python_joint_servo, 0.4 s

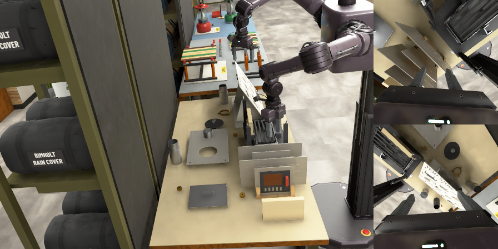R joints 131 49 -133 101 -76 23 87, 491 -300 390, 0 0 -100, 74 -67 0, 110. L joints 100 49 -122 116 -69 -6 106, 399 228 222, 0 7 -100, -75 -66 -4, 50. Torso joints 840. Base. Camera 578 1607 1061, 13 -87 -48, -99 -7 -14
right.servo_j([2.284, 0.852, -2.315, 1.757, -1.320, 0.405, 1.516])
right.gripper.move(0.110)
left.servo_j([1.753, 0.849, -2.132, 2.020, -1.200, -0.099, 1.857])
left.gripper.move(0.050)
torso.move(0.840)
base.move(0.000, 0.000, 0.000)

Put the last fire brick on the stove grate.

right.servo_j([2.285, 0.849, -2.314, 1.754, -1.322, 0.408, 1.515])
left.servo_j([1.812, 1.210, -2.201, 1.968, -1.199, -0.111, 1.730])
torso.move(0.838)
